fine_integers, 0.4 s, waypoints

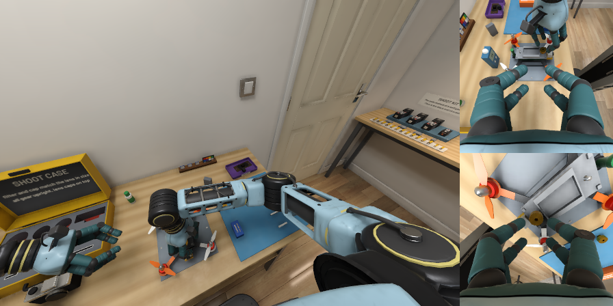R 355 15 891, -5 -7 -100, 77 -63 0, 32, tips 19 -24 131, 19 24 132, -19 24 131, -19 -24 131. L 395 193 989, -2 -79 -62, -100 2 0, 26, tips 19 21 131, 19 -21 131, -19 -21 131, -19 21 131. Base. Camera 129 -34 1455, 67 -32 -67, -42 -91 0
35526,1464,89126,28033,13286,-1136,3182,1869,-2386,13107,1857,2416,13164,-1857,2401,13131,-1857,-2398,13127,39461,19328,98855,16621,-16951,8068,2559,1858,2085,13123,1857,-2094,13114,-1857,-2110,13143,-1857,2107,13106,0,0,0

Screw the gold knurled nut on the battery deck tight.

37159,1095,89236,18535,24584,-688,3187,1871,-2372,13097,1857,2440,13159,-1857,2426,13124,-1857,-2373,13110,39431,19345,98873,16571,-17009,8130,2546,1858,2102,13128,1857,-2127,13139,-1857,-2171,13120,-1857,2160,13147,74,2,0
